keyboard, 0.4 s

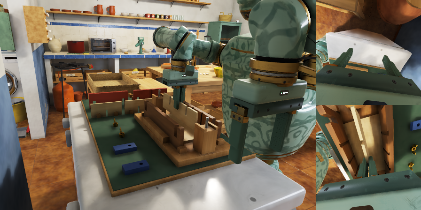R 79 225 676, 0 100 1, -91 0 -41, 5. L 178 180 316, 1 100 0, -91 1 -42, 88. Base. Camera 347, 1 32 95, 100 -4 0

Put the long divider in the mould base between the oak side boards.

R> d1 f14 x5
